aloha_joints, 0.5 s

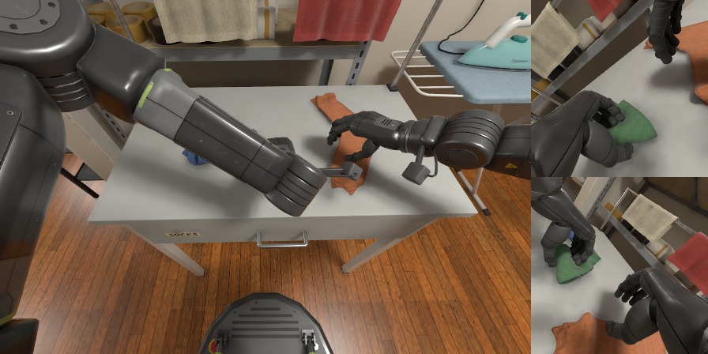R joints 127 69 -129 122 -104 14 -163, 497 -184 878, 28 27 -92, 65 65 39, 40, tips 15 19 125, 21 74 125, 4 75 125, -13 75 122, -27 77 109. L joints 121 2 -117 116 54 -87 128, 465 -38 844, 25 4 -97, -96 -12 -25, 38, tips 15 -20 124, 21 -73 125, 4 -73 125, -13 -73 122, -28 -78 110. Torso joints 182. Base. Head 0 46. Camera 154 -2 1253, 57 0 -82, 0 -100 0
[2.104, 0.026, -2.036, 2.020, 0.939, -1.511, 2.241, 0.40, 0.015, -0.020, 0.124, 0.021, -0.073, 0.125, 0.004, -0.073, 0.125, -0.013, -0.073, 0.122, -0.028, -0.078, 0.110, 2.211, 1.200, -2.250, 2.125, -1.822, 0.252, -2.842, 0.42, 0.015, 0.019, 0.125, 0.021, 0.074, 0.125, 0.004, 0.075, 0.125, -0.013, 0.075, 0.122, -0.027, 0.077, 0.109, 0.182, 0.000, 0.000, 0.000, -0.001, 0.797]

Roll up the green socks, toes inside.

[2.105, 0.035, -2.038, 2.009, 0.937, -1.499, 2.226, 0.23, 0.015, -0.027, 0.124, 0.021, -0.062, 0.126, 0.004, -0.063, 0.125, -0.013, -0.063, 0.122, -0.028, -0.072, 0.110, 2.211, 1.200, -2.250, 2.125, -1.822, 0.252, -2.842, 0.42, 0.015, 0.020, 0.124, 0.021, 0.075, 0.125, 0.004, 0.075, 0.125, -0.012, 0.075, 0.121, -0.027, 0.077, 0.109, 0.182, 0.000, 0.000, 0.000, -0.001, 0.797]
